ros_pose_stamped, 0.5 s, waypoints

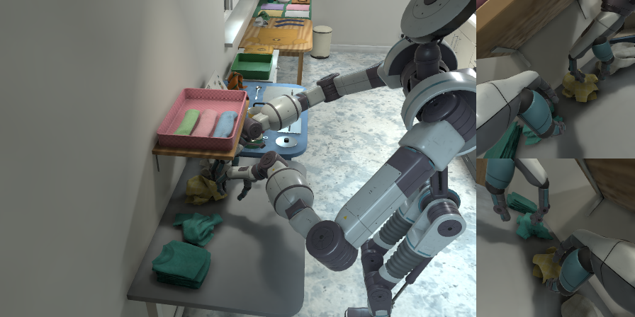R 753 -147 813, 18 17 -97, 68 69 24, 41, tips 22 27 153, 30 89 155, 6 89 155. L 689 4 852, 28 1 -96, -95 17 -27, 50, tips 21 -23 153, 30 -93 154, 6 -93 154. Base. Camera 456 1285 1892, 13 -82 -56, -99 -15 -1
right_pose: {position: {x: 0.7531, y: -0.1465, z: 0.8127}, orientation: {x: 0.377, y: 0.918, z: 0.112, w: 0.050}}
right_gripper: {position: 0.0415}
right_thumb: {thumb_x: 0.0217, thumb_y: 0.0273, thumb_z: 0.1531}
right_index: {index_x: 0.0298, index_y: 0.0892, index_z: 0.1545}
right_middle: {middle_x: 0.0060, middle_y: 0.0891, middle_z: 0.1545}
left_pose: {position: {x: 0.6890, y: 0.0040, z: 0.8517}, orientation: {x: -0.639, y: 0.756, z: -0.086, w: 0.110}}
left_gripper: {position: 0.0499}
left_thumb: {thumb_x: 0.0213, thumb_y: -0.0228, thumb_z: 0.1532}
left_index: {index_x: 0.0299, index_y: -0.0930, index_z: 0.1545}
left_middle: {middle_x: 0.0057, middle_y: -0.0932, middle_z: 0.1543}
base: {forward: 0.0000, left: 0.0000, turn_left: 0.000}

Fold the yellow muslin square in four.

right_pose: {position: {x: 0.7568, y: -0.1414, z: 0.7696}, orientation: {x: 0.378, y: 0.918, z: 0.112, w: 0.051}}
right_gripper: {position: 0.0412}
right_thumb: {thumb_x: 0.0218, thumb_y: 0.0271, thumb_z: 0.1531}
right_index: {index_x: 0.0298, index_y: 0.0894, index_z: 0.1546}
right_middle: {middle_x: 0.0059, middle_y: 0.0895, middle_z: 0.1546}
left_pose: {position: {x: 0.6891, y: 0.0040, z: 0.8519}, orientation: {x: -0.639, y: 0.756, z: -0.087, w: 0.110}}
left_gripper: {position: 0.0502}
left_index: {index_x: 0.0299, index_y: -0.0935, index_z: 0.1549}
left_middle: {middle_x: 0.0056, middle_y: -0.0940, middle_z: 0.1545}
base: {forward: 0.0001, left: 0.0000, turn_left: 0.000}
